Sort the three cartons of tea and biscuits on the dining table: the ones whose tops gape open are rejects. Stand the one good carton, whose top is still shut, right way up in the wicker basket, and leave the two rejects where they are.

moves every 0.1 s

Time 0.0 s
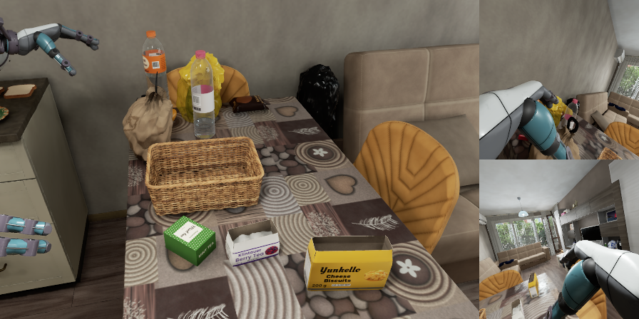C534 R424597351563558551576464446119t521486652i530630654m506630655e318661279 L388588521582557500480529406119t521513652i530370654m506370654e266611573

hold
R501501502499499500500t500503501i500497501m500496500
R502503505498499500500t500504501i500495501m500495500
R505506511495497500500t500505501m500495500
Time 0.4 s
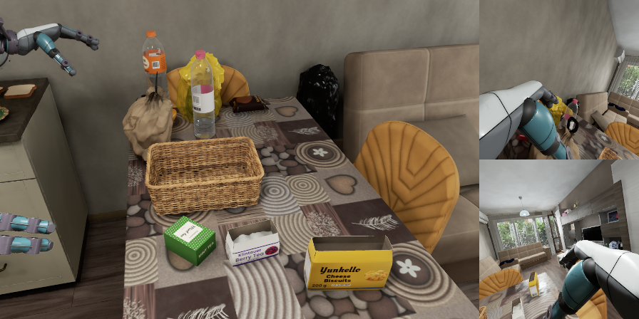C534 R424597352563559551577463448118t521489653i530627655m506627654e318660279 L388588521582557500480529406119t521513652i530370654m506370654e267611573

R508509517492495500500t500504501i500497500m500496500
R511513524489493500500t500507502i500497501
R513516530487491499500t500501500i500499500
R514518534485490499500
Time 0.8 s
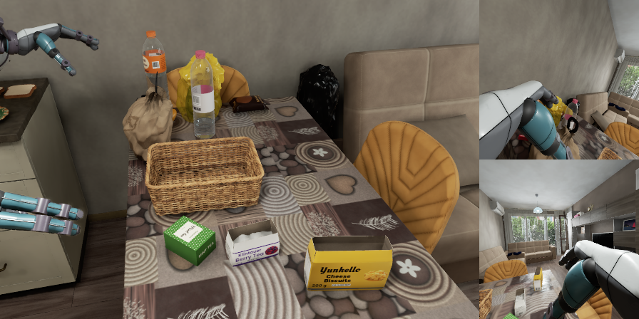C534 R429604364558568546582454464108t522495654i530622655m506623654e323655276 L388588521582557500480529406119t521513652i530370654m506370654e267611573

R515519535484490500500
R515519535484490500500e525474494
R515519534485489499500
R515519535485489499500
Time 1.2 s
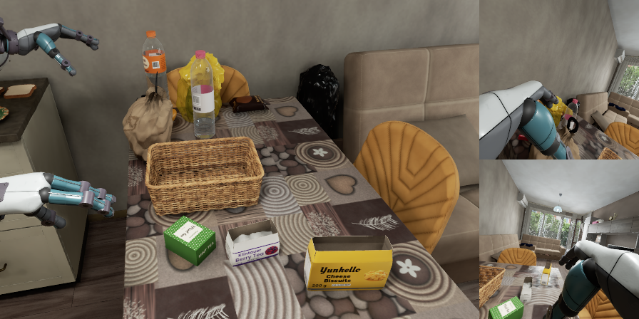C534 R435611376553576538585449485110t522493653i530623655m506623654e333644274 L388588521582557500480529406119t521513652i530370654m506370654e267611573

R515520535484489500500
R516520535484489500500
R516520535485489500500
R515521535485489499500
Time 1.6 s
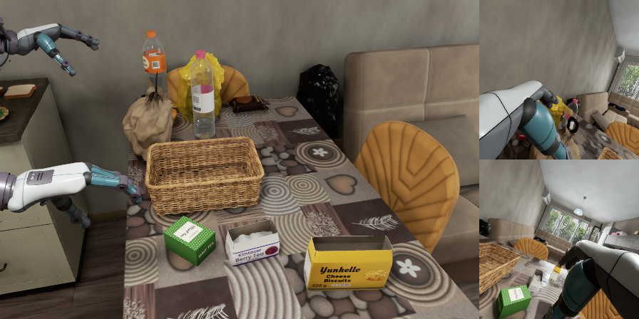C534 R442622392548584524585448514110t522493653i530623655m506623654e346641281 L388588521582557500480529406119t521513652i530370654m506370654e267611573

R515521535485489499500
R515522535485489500500
R516522535484490500500
R516523534484490499500
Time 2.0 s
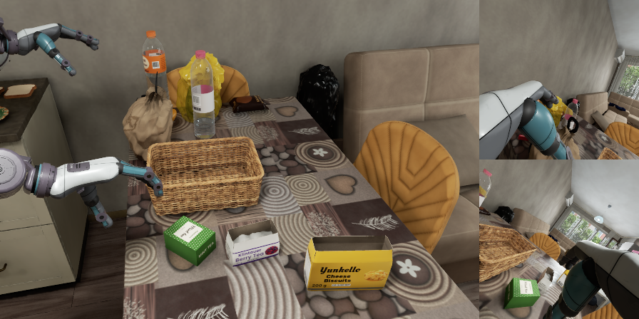C534 R449631406545588511581454538110t522493653i530623655m506623654e357642293 L388588521582557500480529406119t521513652i530370654m506370654e267611573

R515523534485489499500
R515524533485489500500
R516525532485490500500
R516526531485490499500e520496528
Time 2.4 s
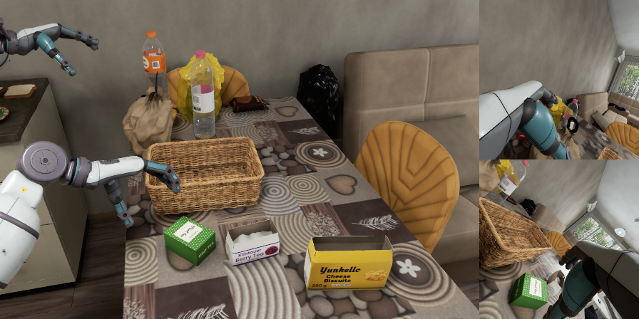C534 R455642419545589497573465559110t522493653i530623655m506623654e366642306 L388588521582557500480529406119t521513652i530370654m506370654e267611573

R516527530484489499500
R517528526484489500500
R516531524485490500500
R515530519487491499500
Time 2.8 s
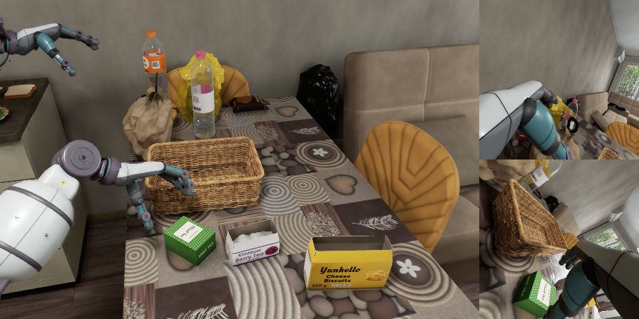C534 R462655429547587483563481575110t522493653i530623655m506623654e374640318 L388588521582557500480529406119t521513652i530370654m506370654e267611573

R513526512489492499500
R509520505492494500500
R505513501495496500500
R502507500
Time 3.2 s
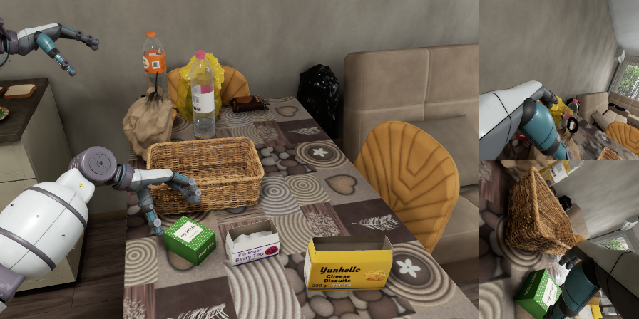C534 R466662431549584477557489582110t522493653i530623655m506623654e376640322 L388588521582557500480529406119t521513652i530370654m506370654e267611573

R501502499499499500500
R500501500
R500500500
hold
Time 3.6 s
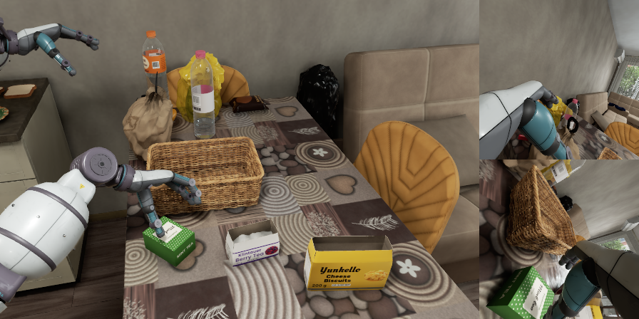C534 R466663431549584477556490582110t522493653i530623655m506623654e376640322 L388588521582557500480529406119t521513652i530370654m506370654e267611573

hold
R498501498
R495503495
R492508491
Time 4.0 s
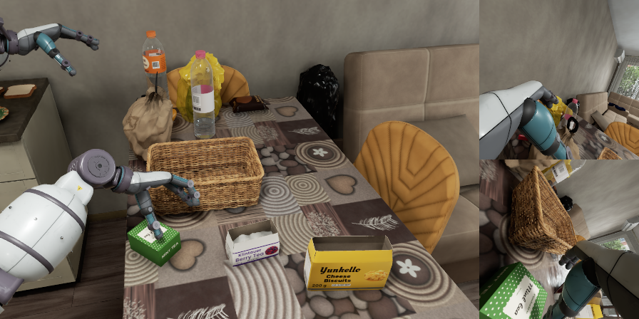C534 R465663430549584477556490582110t522493653i530623655m506623654e375640321 L388588521582557500480529406119t521513652i530370654m506370654e267611573

R491515489
R493521491e491505488
R495524494e492506491
R497522497
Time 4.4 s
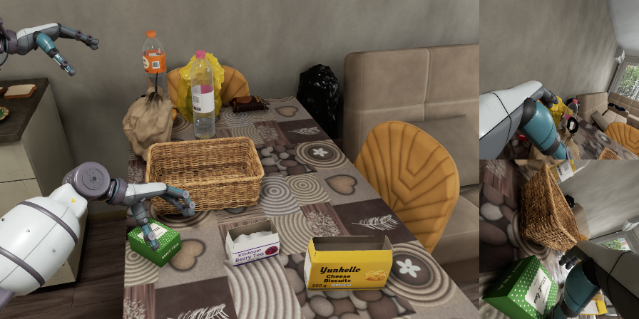C534 R461670427549584476556490582109t514494653i530623655m506623654e372642317 L388588521582557500480529406119t521513652i530370654m506370654e266611573

R499525497
R502525497t511498501
R503525496t515498502
Rt518499502
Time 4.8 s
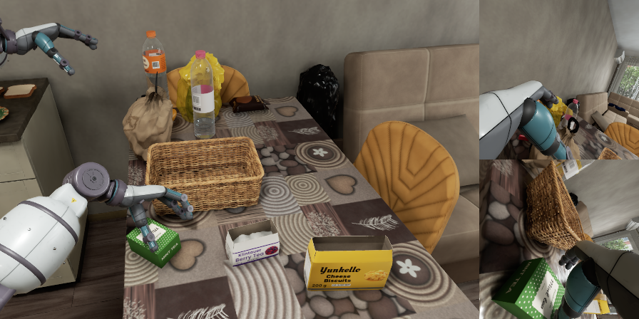C534 R460673427548583473557494582114t504489650i530623655m506623654e372643318 L387587521583556500480529406119t521513652i530370654m506370654e266611573

R505521495t521502503
Rt524506505
Rt527510506
Rt530514507
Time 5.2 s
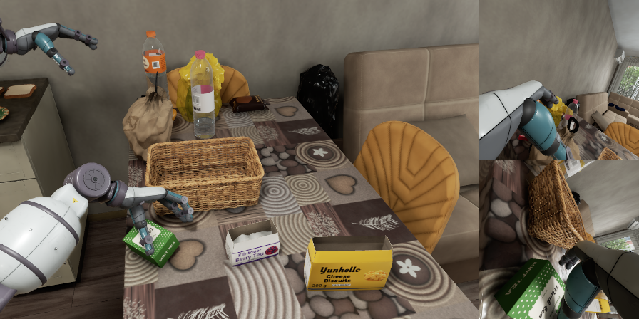C534 R460673426548583471557496582119t505481647i530623655m506623654e372643319 L388587521582557500480529406119t521513652i530370654m506370654e266611573

Rt533519507
Rt535522507
Rt538524506
R504520500t538525505
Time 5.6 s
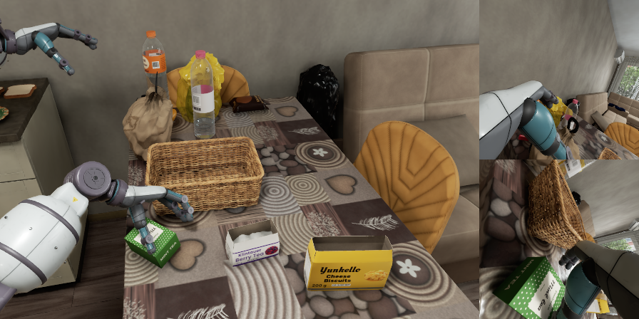C534 R461672426548583471556496582114t511489651i530623655m506623654e373642319 L387587521583556500480529406119t521513652i530370654m506370654e266611573

Rt537523504
Rt536520503
Rt536514502
R503523499t536513502
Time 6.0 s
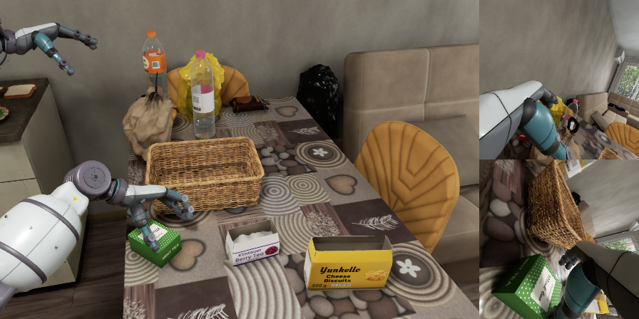C534 R461672426548583471556496583104t513498653i530623655m506623654e373642319 L387587521583556500480529406119t521513652i530370654m506370654e266611573

R503519500t536511502
R503513500t537510501
R502503500t536509501
R500492500t534509500
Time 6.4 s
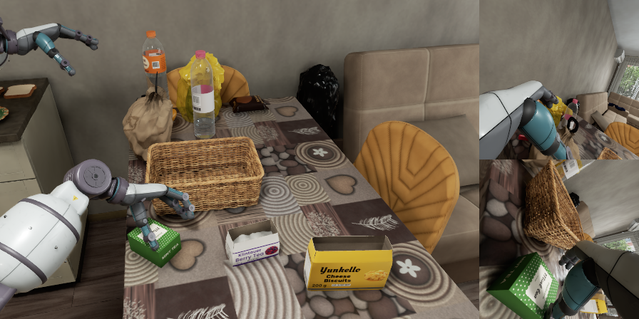C534 R462669425548583473556495583103t525499655i530623655m506623654e373641318 L388588521582557500480529407119t521513652i530370654m506370654e266611573

R496483500t530507500
R491480497t522504499e496496487
R484490493504500498500t507499499e492498482
R478503490t483491500e488502480
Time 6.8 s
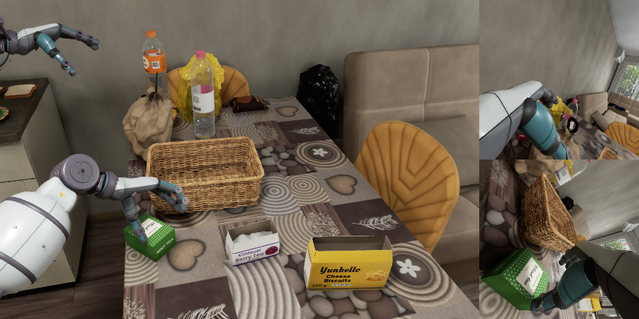C534 R456664424549584477555490583099t550503654i530623655m506623654e372639313 L388588521582557500480529406119t521513652i530370654m506370654e267611573

R478518495t474489500
R484525501t476491499
R489528505500499500500t487495499
R493525504t494498499
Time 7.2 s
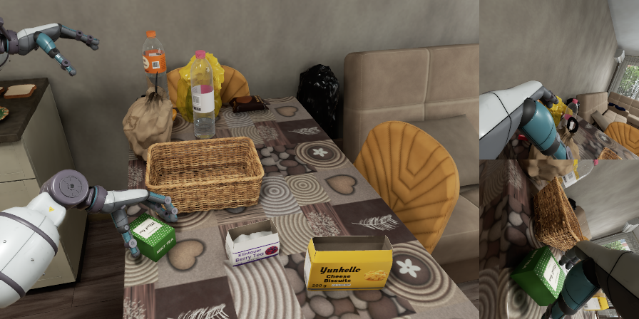C534 R450673424550584478555489583110t523493654i530623655m506623654e367644309 L389588521582557500480529406119t521513652i530370654m506370654e267611573

R496518502
R497513502
R499506501
hold
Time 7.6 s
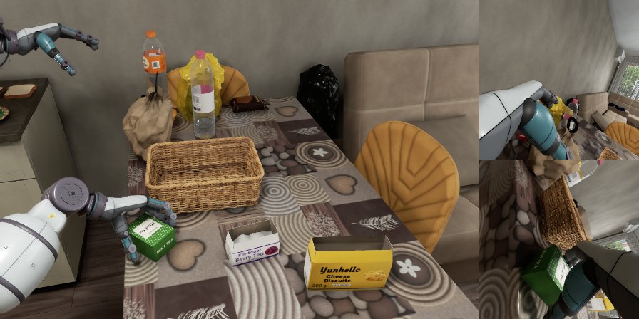C534 R449678424550584478555489583110t521492653i530623655m506623654e365646310 L388588521582557500480529406119t521513652i530370654m506370654e267611573

hold
hold
R498501502t500502500i500498500m500498500
R495501505t500505500i500495500m500495500
R492501509m500495500
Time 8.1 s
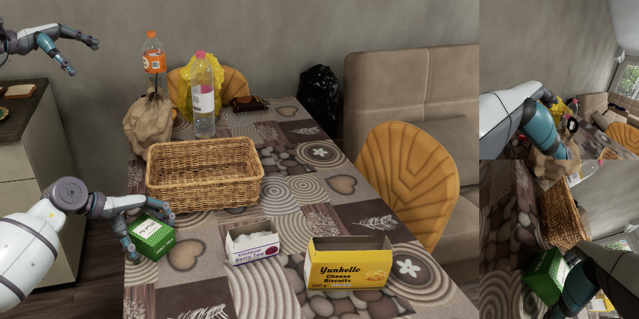C534 R448678426550584478555490583103t522496653i530619655m506620654e365647310 L388588521582557500480529406119t521513652i530370654m506370654e267611573

R491500511t499500500i500501500m500499500
R492500510t500507501i500496501m500497500
R494501507t500501500i500499500m500499500
Rt500504500i500497500m500498500
